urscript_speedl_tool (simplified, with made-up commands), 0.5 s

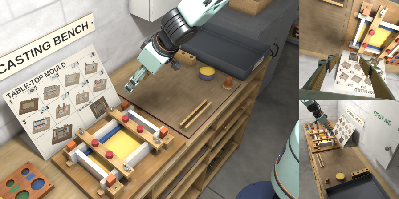R -53 746 865, -41 87 27, -56 0 -83, 90. Camera 996, 0 70 72, 100 0 0

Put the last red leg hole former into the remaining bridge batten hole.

speedl(in_tool([0.059, -0.050, -0.041, -0.01, 0.36, 0.00]), a=5)
rq_move(124)
